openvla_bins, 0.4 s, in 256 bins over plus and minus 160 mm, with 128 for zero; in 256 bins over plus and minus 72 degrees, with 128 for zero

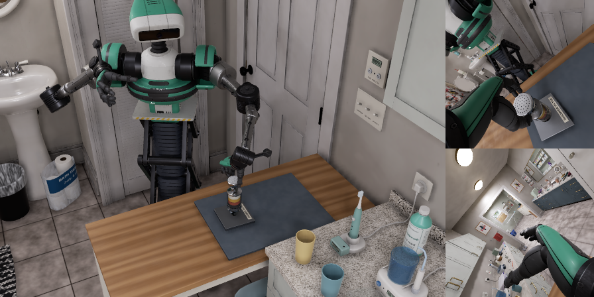R -332 -205 1634, 87 28 -41, -49 53 -69, 96, tips 15 -12 123, 21 106 124, 4 106 125, -13 107 122, -28 104 102. L 46 118 1888, -2 80 60, 35 57 -74, 55, tips 19 -14 124, 22 -85 126, 5 -83 126, -10 -43 56, -22 -42 50. Base. Camera 1390, -1 -82 -57

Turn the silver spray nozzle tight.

128 128 128 128 128 128 255 128 128 128 128 128 128 128 128 128 128 128 128 128 128 128 123 81 126 128 113 116 221 125 140 129 129 118 128 128 117 128 128 130 132 128 130 132 128 128 128
